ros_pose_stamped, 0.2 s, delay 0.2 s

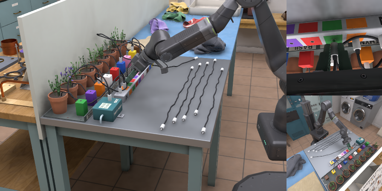R 735 -71 56, 62 -14 -77, 21 98 0, 12. Base. Camera 535 1300 640, 9 -90 -43, -100 -9 -3
pose: {position: {x: 0.7347, y: -0.0710, z: 0.0561}, orientation: {x: 0.100, y: 0.935, z: -0.037, w: 0.337}}
gripper: {position: 0.0123}
base: {forward: 0.0000, left: 0.0000, turn_left: 0.000}

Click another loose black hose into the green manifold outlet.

pose: {position: {x: 0.7317, y: -0.0705, z: 0.0281}, orientation: {x: 0.100, y: 0.942, z: -0.033, w: 0.318}}
gripper: {position: 0.0003}
